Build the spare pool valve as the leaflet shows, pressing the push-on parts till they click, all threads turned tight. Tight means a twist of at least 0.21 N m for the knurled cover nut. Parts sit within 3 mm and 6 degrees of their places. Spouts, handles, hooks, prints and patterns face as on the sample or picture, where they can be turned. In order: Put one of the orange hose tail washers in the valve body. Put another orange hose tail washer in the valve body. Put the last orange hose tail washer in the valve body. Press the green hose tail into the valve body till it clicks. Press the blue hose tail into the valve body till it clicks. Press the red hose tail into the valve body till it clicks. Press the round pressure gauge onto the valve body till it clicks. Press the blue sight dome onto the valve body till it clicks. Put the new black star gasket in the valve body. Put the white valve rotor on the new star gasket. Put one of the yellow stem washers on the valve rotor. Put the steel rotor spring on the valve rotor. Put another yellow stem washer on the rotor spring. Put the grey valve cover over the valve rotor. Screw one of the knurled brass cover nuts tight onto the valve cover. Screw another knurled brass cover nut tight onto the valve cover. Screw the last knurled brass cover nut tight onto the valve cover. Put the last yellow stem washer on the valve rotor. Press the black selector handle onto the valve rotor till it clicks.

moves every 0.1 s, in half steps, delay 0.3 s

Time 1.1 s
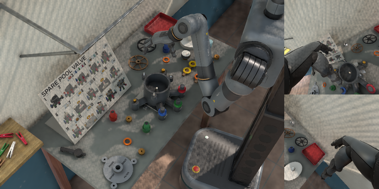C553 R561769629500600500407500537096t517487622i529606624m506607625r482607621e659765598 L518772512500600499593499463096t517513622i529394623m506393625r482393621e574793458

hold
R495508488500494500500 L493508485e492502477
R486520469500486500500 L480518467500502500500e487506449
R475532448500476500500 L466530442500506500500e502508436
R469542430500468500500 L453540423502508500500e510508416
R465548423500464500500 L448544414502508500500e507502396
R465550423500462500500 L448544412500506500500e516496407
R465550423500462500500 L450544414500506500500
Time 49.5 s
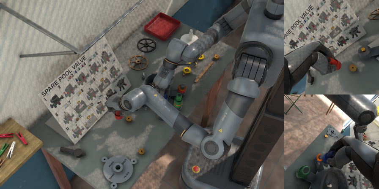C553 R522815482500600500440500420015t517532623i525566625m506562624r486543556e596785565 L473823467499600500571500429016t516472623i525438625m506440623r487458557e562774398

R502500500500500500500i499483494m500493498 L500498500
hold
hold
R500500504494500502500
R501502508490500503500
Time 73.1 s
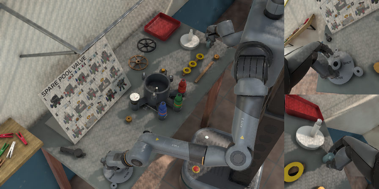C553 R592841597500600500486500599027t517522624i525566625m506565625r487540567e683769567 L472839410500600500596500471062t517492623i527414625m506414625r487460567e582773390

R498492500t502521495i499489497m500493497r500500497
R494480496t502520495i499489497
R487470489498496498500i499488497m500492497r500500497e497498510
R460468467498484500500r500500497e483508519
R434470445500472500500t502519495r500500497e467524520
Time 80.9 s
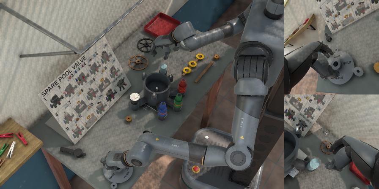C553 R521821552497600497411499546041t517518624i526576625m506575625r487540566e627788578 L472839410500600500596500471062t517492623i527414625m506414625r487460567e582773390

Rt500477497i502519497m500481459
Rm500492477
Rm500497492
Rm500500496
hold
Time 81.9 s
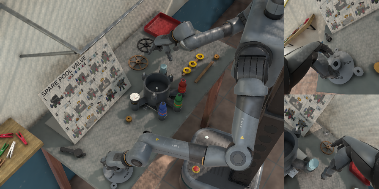C553 R520821555497600497410499544062t517492623i528597626m506544575r487540566e627787580 L472839410500600500596500471062t517492623i527414625m506414625r487460567e582773390

R472532584502482500500t500513500i499489500
R472536584502482500500t500503500i500496500
R472536582502482500500t500510500i499489500m500500498r500500499
R472538582502482500500t500503500i500497500m500500499r500500501
R472540580502482500500i500497500r500500501
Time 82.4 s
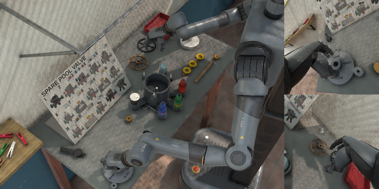C553 R513829576499600498404499528038t517509624i527583625m506544575r487540566e626781590 L472839410500600500596500471062t517492623i527414625m506414625r487460567e582773390

R477538571502484500500t500501500m500500501
R484534553502490498500t500507500i499490499m500500499r500500499
R492524530500494500500t500501500i500501500m500500501r500500499
R497510512i500503500
Rt500498500m500500501
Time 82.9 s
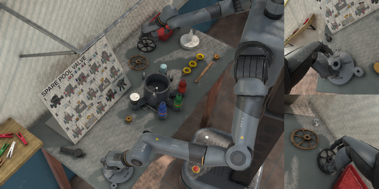C553 R507839596500600500401500513029t517514624i526576625m506544574r487540567e619775596 L472839410500600500596500471062t517492623i527414625m506414625r487460567e582773390

R500498498502500500500r500500501
hold
hold
R498508506t500506500i500495500
R495514512500498500500
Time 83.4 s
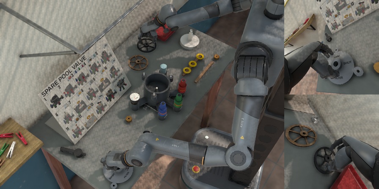C553 R506840598500600500401500512031t517514624i526579625m506544575r487540567e619775597 L472839410500600500596500471062t517492623i527414625m506414625r487460567e582773390

R493520510i500495500
R496522506498498500500t500504500i500495500
R500518502t500504500i500495500
R500512500t500504500i500495500
Rt500504500i500495500
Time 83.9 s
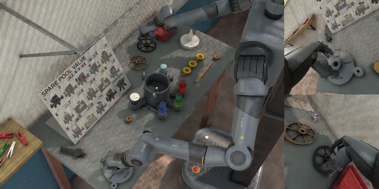C553 R505845599500600500401500511021t517520624i526572625m506544575r487540567e616775596 L472839410500600500596500471062t517492623i527414625m506414625r487460567e582773390

Rt500505500i500495500
Rt500505500i500495500
Rt500501500i500499500
Rt501513496i499488496m500500498r500500498
Rt502524492i498477491m500500497r500500497
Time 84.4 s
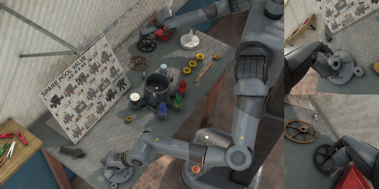C553 R505846599500600500401500511013t517525624i525566625m506544575r487540567e616775595 L472839410500600500596500471062t517492623i527414625m506414625r487460567e582773390

Rt504532488i498470486m500500497r500500497
Rm500500497r500500497
Rt507528490i498472487m500500497r500500497
R500498500t507520494i498480492m500500497r500500497
R500492500t507513497i499486496m500500497r500500497
R500478496m500500497r500500497
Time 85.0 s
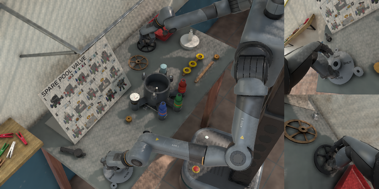C553 R505846599500600500401500511009t513528623i525564624m506544571r487540563e616775595 L472839410500600500596500471062t517492623i527414625m506414625r487460567e582773390

R503464486500498500500m500500497
R507452456500496500500i499485495m500500497r500501498e513490513
R509444426500494498500
R512444413500492498500t504516496i499483494m500501498r500501499
R512446409500492500500t504519494i498480492r500501499
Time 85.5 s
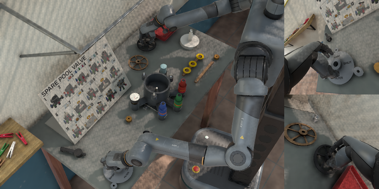C553 R505842598500600500401500510011t516527623i525565625m506544567r487540559e617774597 L472839410500600500596500471062t517492623i527414625m506414625r487460567e582773390

R510446408500492500500t504523493i498477491r500501499
R510448408500490500500t505526491i498475489r500501499
R512452407500490500500t506529490i498472488
R513454405498492500500t507531488i497470485
R513454405498492500500
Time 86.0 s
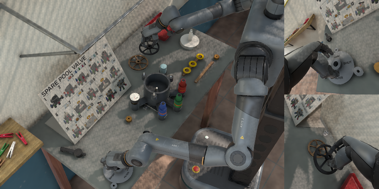C553 R508827575500600500400500504011t515527623i525564625m506545564r487542557e620775597 L472839410500600500596500471062t517492623i527414625m506414625r487460567e582773390

R513456403500490498500t508531488
R511460403500490498500
R511466403500492500500
R513470399500492500500t509528490i498473487e462512469
R513478397498490500500t509529489i498471486e460510465
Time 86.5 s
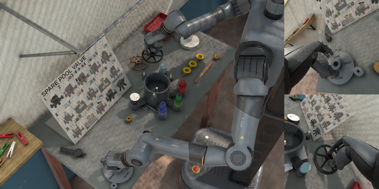C553 R512813546500600500400500494010t514528623i525564625m506545564r486543556e614779590 L472839410500600500596500471062t517492623i527414625m506414625r487460567e582773390

R513496397498490500500t508531488i497470485e465514459
R513516405500492500500t507528490i498473488m500500499
R509536432500494500500t506521494i498479492r500501499
R504548464498496500500t506516496i498484494
R503536488t506514496i499485495
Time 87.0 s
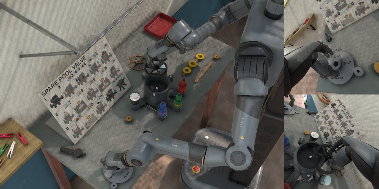C553 R515808521500600500401500487010t516528623i525564625m506545564r486543556e605782582 L472839410500600500596500471062t517492623i527414625m506414625r487460567e582773390

R502514498
Rt504515496r500499501
Rt503516496i499486495
hold
R500500500502496502500
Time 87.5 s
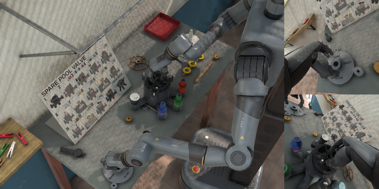C553 R516816511500600499401500484012t518526624i525564625m506545563r486544556e605785577 L472839410500600500596500471062t517492623i527414625m506414625r487460567e582773390

R498502502504492502500
R498504502504490502500
R498504502502492502500
R498508500t502515496
R500514500500498500500
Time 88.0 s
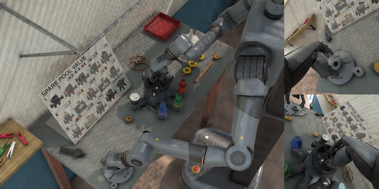C553 R516816511499600501402499480012t518526624i525564625m506545563r486543556e604784578 L472839410500600500596500471062t517492623i527414625m506414625r487460567e582773390

R502518500
R500518500
R500522500
R502530502t503518495i499484494
R500530500t502515497i499487496
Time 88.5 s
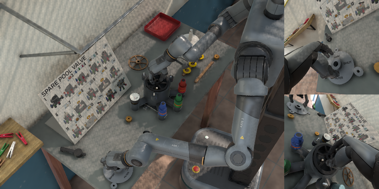C553 R515820511498600502403499476012t517526623i525564625m506545563r486543556e605784578 L472839410500600500596500471062t517492623i527414625m506414625r487460567e582773390

R500528500
R500520500t503515496
R502512500i499486495
R500506500
hold
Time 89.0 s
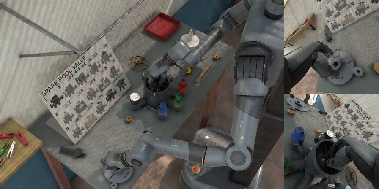C553 R515827512498600502403499477011t517527624i525564625m506545563r486543556e607785577 L472839410500600500596500471062t517492623i527414625m506414625r487460567e582773390

hold
hold
hold
hold
R502498500
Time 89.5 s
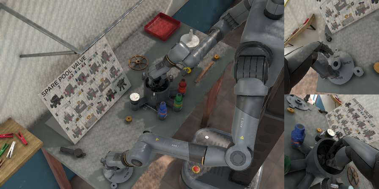C553 R515828512498600502403499477010t517528623i525563624m506545563r486543556e607785577 L472839410500600500596500471062t517492623i527414625m506414625r487460567e582773390

hold
hold
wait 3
R500502500
R500506500
R500512500
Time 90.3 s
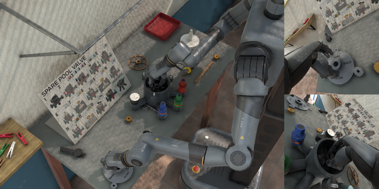C553 R515828512498600502403499477011t517527623i525564625m506545563r486543556e607785577 L472839410500600500596500471062t517492623i527414625m506414625r487460567e582773390

R502514500
hold
Rt503517495i498483494
R502506500t503520494i498480492
Rt504524493i498477491
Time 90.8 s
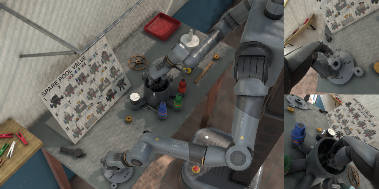C553 R515830511498600501403498477010t517527623i525563624m506545563r486543556e608786577 L472839410500600500596500471062t517492623i527414625m506414625r487460567e582773390

R502506500t505528490i498473488
R502514500t506531488i497470486
R502522502
R502524502
R502522502t508530489
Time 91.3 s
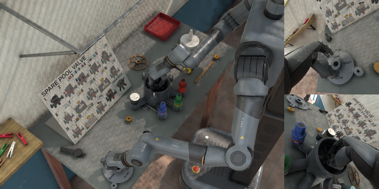C553 R515830511498600501403498477010t515528623i525563624m506545563r486543556e608786576 L472839410500600500596500471062t517492623i527414625m506414625r487460567e582773390

R502516502
hold
hold
Rt507523492i498477490
R500504502t502508498i499492497
